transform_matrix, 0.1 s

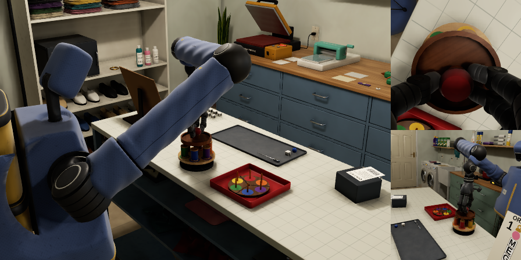R 624 233 153, -1 0 -100, 75 67 -1, 32, tips 0 -29 176, 15 23 177, -15 27 178. Camera -105 -1404 899, 38 84 -38, 91 -41 -2
matrix: -0.666 0.746 -0.005 0.624 0.746 0.666 -0.003 0.233 0.001 -0.006 -1.000 0.153; gripper: 0.032; thumb: 0.000 -0.029 0.176; index: 0.015 0.023 0.177; middle: -0.015 0.027 0.178

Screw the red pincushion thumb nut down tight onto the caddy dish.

matrix: -0.642 0.767 -0.003 0.626 0.767 0.642 -0.005 0.233 -0.002 -0.005 -1.000 0.154; gripper: 0.034; thumb: 0.000 -0.030 0.176; index: 0.015 0.025 0.177; middle: -0.015 0.029 0.178
